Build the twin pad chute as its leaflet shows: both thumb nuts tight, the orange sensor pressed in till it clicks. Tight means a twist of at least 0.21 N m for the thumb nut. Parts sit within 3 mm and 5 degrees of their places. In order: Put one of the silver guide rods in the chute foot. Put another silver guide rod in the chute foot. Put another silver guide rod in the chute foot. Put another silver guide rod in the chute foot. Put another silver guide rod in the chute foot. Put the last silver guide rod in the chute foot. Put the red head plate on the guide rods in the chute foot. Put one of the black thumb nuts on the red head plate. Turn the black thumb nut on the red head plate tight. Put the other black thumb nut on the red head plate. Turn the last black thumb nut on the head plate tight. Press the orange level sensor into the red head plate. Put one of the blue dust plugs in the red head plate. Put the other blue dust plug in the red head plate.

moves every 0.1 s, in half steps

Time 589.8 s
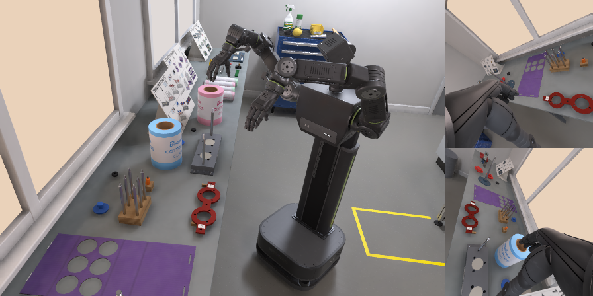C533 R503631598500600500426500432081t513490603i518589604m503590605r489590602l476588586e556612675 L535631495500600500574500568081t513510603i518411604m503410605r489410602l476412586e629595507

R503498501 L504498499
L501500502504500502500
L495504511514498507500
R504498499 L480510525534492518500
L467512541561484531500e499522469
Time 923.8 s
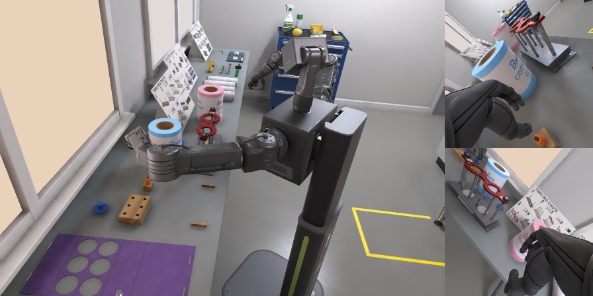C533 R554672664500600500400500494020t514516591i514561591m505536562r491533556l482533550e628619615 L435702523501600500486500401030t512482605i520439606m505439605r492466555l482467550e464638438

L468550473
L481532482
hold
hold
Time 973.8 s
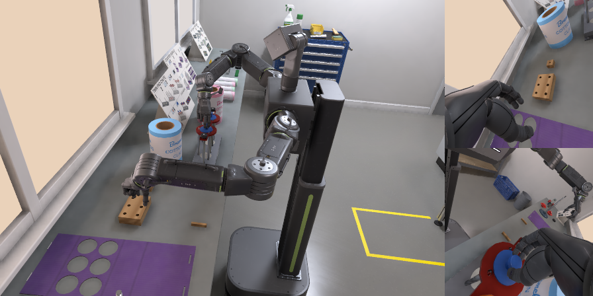C533 R489681578499600501507501400021t512523604i520556605m505556605r491536547l482535543e528623660 L443673439500600500569500428039t512487605i520435605m506435605r491466555l482467549e532634422

Ri500501500m500501500
Rt500498500i500502500m500502500
Rt500498500i500503500m500503500
Rt500497500i500503500m500503500
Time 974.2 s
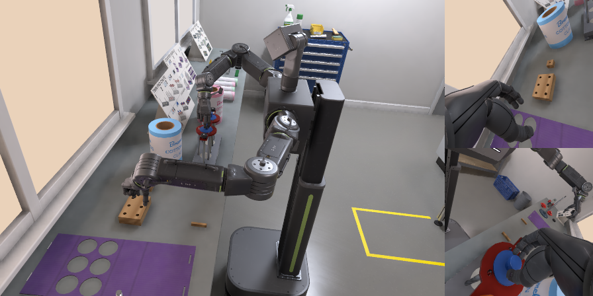C533 R489681578499600501507501400026t512520605i520558605m505559605r491536547l482535543e528623660 L443673439500600500569500428039t512487605i520435605m506435605r491466555l482467549e532634422

Rt500493500i500507500m500507500r500498502l500499503
Rr500499502
Rr500498505l500498505
Rr500500504
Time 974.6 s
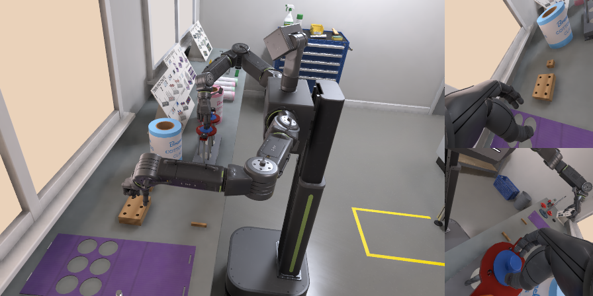C533 R489681578499600501507501400038t512514605i520565605m505565605r491534551l481533547e528623660 L443673439500600500569500428039t512487605i520435605m506435605r491466555l482467549e532634422

Rr500499503l500500502
Rr500500502l501500501
Rr500500502l501500501
Rr500500502
Rl500500501
Rr500500501l500500501
Rr500500501
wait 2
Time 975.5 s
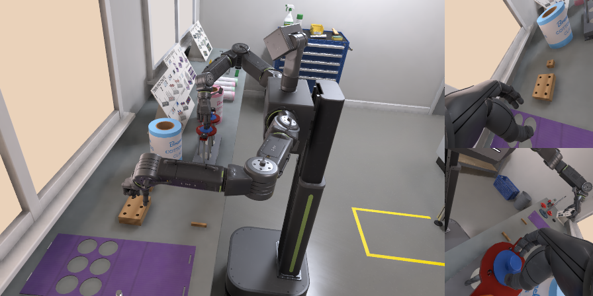C533 R489681578499600501507501400039t512514604i520565605m505565605r491534555l482533550e528623660 L443673439500600500569500428039t512487605i520435605m506435605r491466555l482467549e532634422

R501492502
R501480502
R502458503500502500500
R504436507500504500500
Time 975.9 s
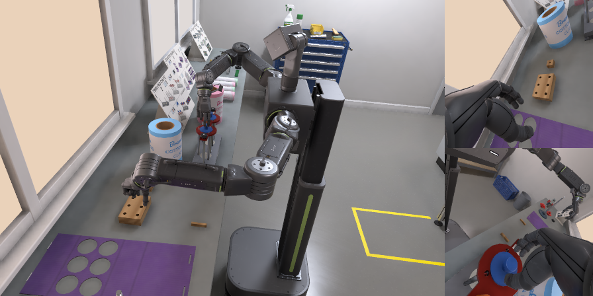C533 R489677578499600501506501400039t512514604i520565605m505565605r491534555l482533550e528622660 L443673439500600500569500428039t512487605i520435605m506435605r491466555l482467549e532634422

R506414520500514500500
R507400536500524500500e550468522
R510392558499540498500e574472532
R510394577499554498500e590482539
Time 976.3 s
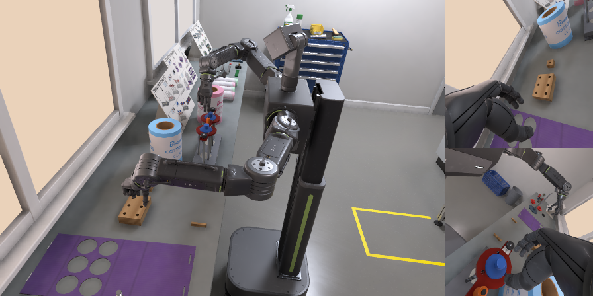C533 R490660585499600500490500401039t512514605i520565605m505565605r491534555l482533550e537617664 L443673439500600500569500428039t512487605i520435605m506435605r491466555l482467549e532634422

R512414595499566498500
R513442604499574498500
R512470602500572500500
R511488593500566500500
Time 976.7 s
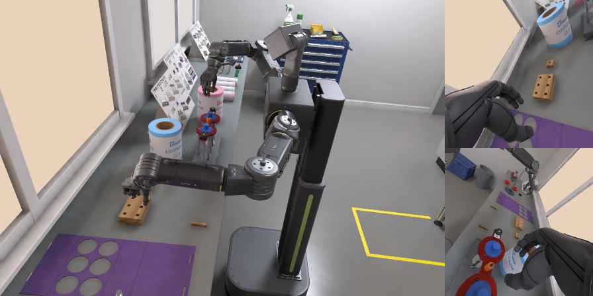C533 R492650602500600500450500413039t512514605i520565605m505565605r491534555l482533550e554620671 L444673439500600500569500428039t512487605i520435605m506435605r491466555l482467549e531634422

R509496578500556500500
R507500562500546500500
R507500543502532499500
R504500528502520499500
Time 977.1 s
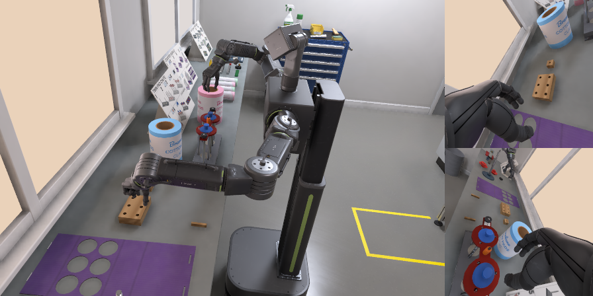C533 R493650612500600499430499429039t512514605i520565605m505565605r491534555l482533550e564627674 L444673439500600500569500428039t512487605i520435605m506435605r491466555l482467549e531634422

R503500515502510499500
hold
hold
hold
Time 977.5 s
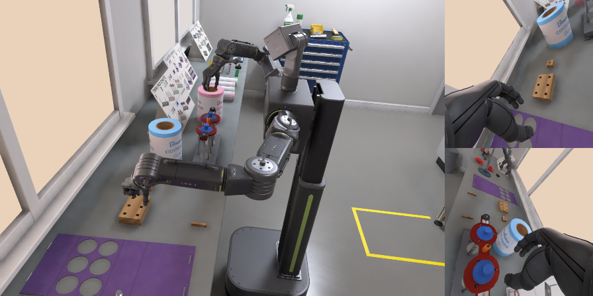C533 R493650613500600500428500431039t512514605i520565605m505565605r491534555l482533550e565628674 L443673439500600500569500428039t512487605i520435605m506435605r491466555l482467549e531634422

hold
hold
hold
hold
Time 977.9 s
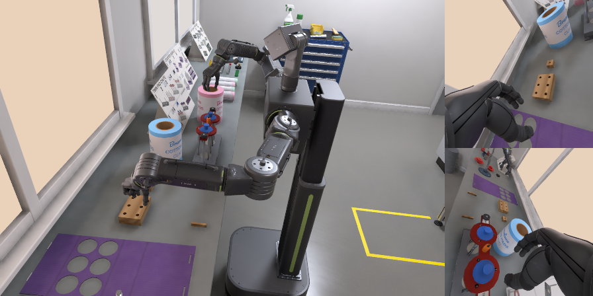C533 R493650613500600500428500431039t512514605i520565605m505565605r491534555l482533550e565628674 L443673439500600500569500428039t512487605i520435605m506435605r491466555l482467549e531634422

hold
hold
hold
hold
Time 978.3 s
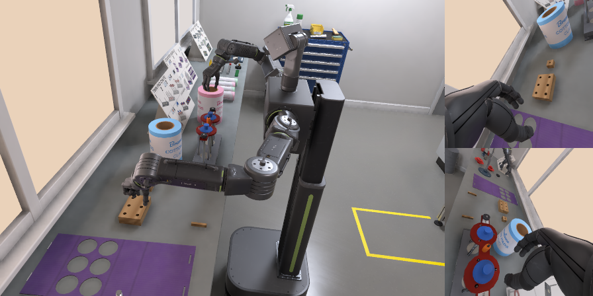C533 R493650613500600500428500431039t512514605i520565605m505565605r491534555l482533550e565628674 L443673439500600500569500428039t512487605i520435605m506435605r491466555l482467549e531634422

done
